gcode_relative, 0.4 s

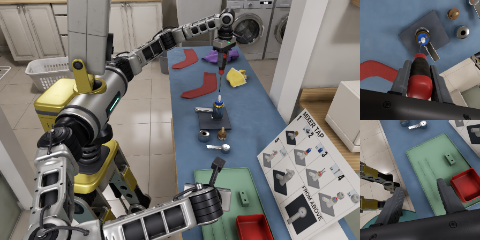R 448 -208 276, 0 71 -71, 100 0 1, 55. L 445 492 324, 0 0 -100, -56 -83 0, 29. Base. Camera 456 -670 882, -14 77 -62, 98 18 0

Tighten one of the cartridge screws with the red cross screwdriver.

T2 G91 G1 X-0.6 Y-0.6 Z4.0 A0.1 B0.5 C46.3 S19.1
